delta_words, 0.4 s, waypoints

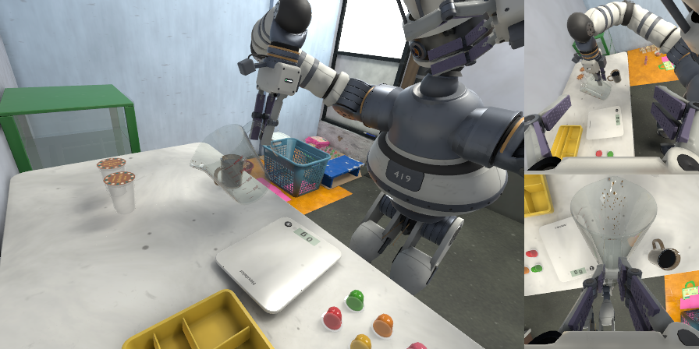R 18 196 557, -16 98 -8, -46 0 89, 21. L 246 9 463, -66 53 53, 73 30 62, 120. Camera 416, 3 47 88, 100 -7 0

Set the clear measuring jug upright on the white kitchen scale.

R right 1 down 15 near 22 tipnear 7 ccw 23 tipleft 8 close 20 L right 0
